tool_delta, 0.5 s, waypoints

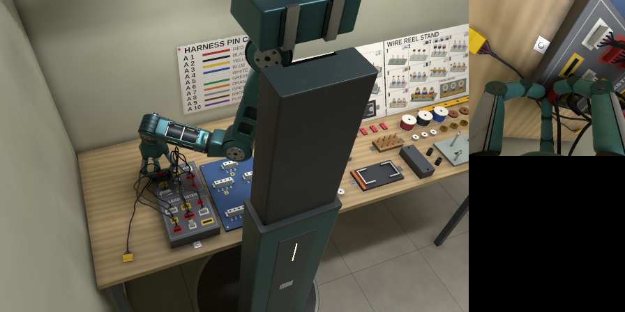R -239 1094 894, 7 98 -18, 35 -20 -92, 19, tips 0 -13 136, 18 10 140, -17 10 140. Base. Camera 1924, 1 75 67, 100 -2 0

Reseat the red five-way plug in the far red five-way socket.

R501499513497500500485t500500500i472484472m529484472 B500500500
